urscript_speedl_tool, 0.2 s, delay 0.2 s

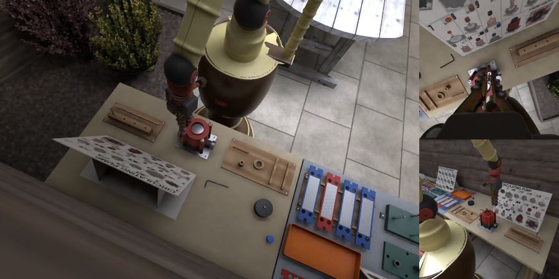R -33 744 403, 0 100 0, -73 0 69, 9. Base. Camera 1756, 8 91 42, 100 -8 0

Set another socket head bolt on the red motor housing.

speedl(in_tool([0.000, 0.000, 0.000, 0.00, 0.00, 0.00]), a=5)
rq_move(255)
set_base([0.000, 0.000, 0.00])
